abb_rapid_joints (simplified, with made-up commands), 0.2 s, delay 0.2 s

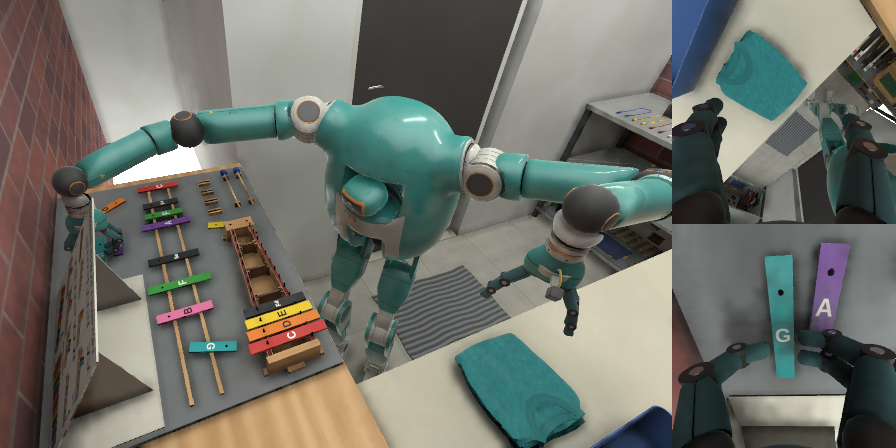R joints 70 74 -58 46 -90 81 25, 523 -603 852, 0 -4 -100, -80 61 -3, 27, tips 0 -23 130, 12 21 131, -12 21 131. L joints 14 107 23 115 -66 101 -55, 339 402 1080, 0 0 -100, 0 -100 0, 126, tips 0 75 145, 12 -74 147, -12 -74 147. Torso joints 453. Base. Camera 929 256 1646, -70 -31 -65, -46 89 8
T_ROB_R: MoveAbsJ [70.0,74.0,-58.2,46.0,-90.2,81.2,24.8], v10, fine, tool0;
T_ROB_R: g_MoveTo 27.0;
T_ROB_R: Set_thumb [0.0,-22.8,129.9];
T_ROB_R: Set_index [11.5,21.4,130.9];
T_ROB_R: Set_middle [-11.5,21.3,131.0];
T_ROB_L: MoveAbsJ [13.8,106.7,23.1,115.1,-66.3,101.0,-54.9], v10, fine, tool0;
T_ROB_L: g_MoveTo 126.1;
T_ROB_L: Set_thumb [0.0,75.1,145.4];
T_ROB_L: Set_index [11.5,-74.1,146.5];
T_ROB_L: Set_middle [-11.5,-74.1,146.5];
Set_torso [453.0];
Set_base [0.0,0.0,0.0];

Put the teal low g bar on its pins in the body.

T_ROB_R: MoveAbsJ [69.0,72.5,-58.4,44.5,-90.3,79.6,23.9], v30, fine, tool0;
T_ROB_R: g_MoveTo 27.2;
T_ROB_R: Set_thumb [0.0,-22.9,130.0];
T_ROB_R: Set_index [11.5,21.2,130.8];
T_ROB_R: Set_middle [-11.5,21.2,130.9];
